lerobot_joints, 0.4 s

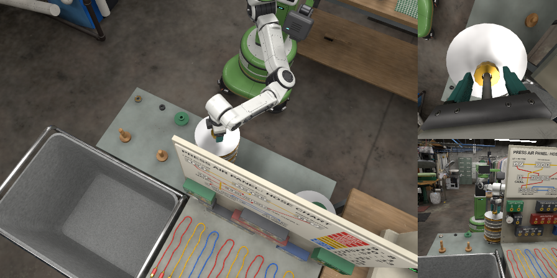R joints -40 82 64 70 -73 -111 29, 906 55 327, 0 0 -100, 80 60 0, 68. Torso joints 391. Base. Camera 1382 263 1548, -33 -17 -93, -44 90 -1
{"j1.pos": -39.9, "j2.pos": 82.5, "j3.pos": 63.5, "j4.pos": 69.9, "j5.pos": -72.6, "j6.pos": -111.5, "j7.pos": 28.6, "grip.pos": 72, "t1.pos": 391.0, "forward.pos": 0.0, "left.pos": 0.0, "turn_left.pos": 0.0}

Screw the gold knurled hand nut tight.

{"j1.pos": -41.4, "j2.pos": 86.8, "j3.pos": 71.2, "j4.pos": 69.6, "j5.pos": -79.9, "j6.pos": -106.3, "j7.pos": -21.9, "grip.pos": 72, "t1.pos": 392.1, "forward.pos": -0.1, "left.pos": 0.0, "turn_left.pos": 0.0}
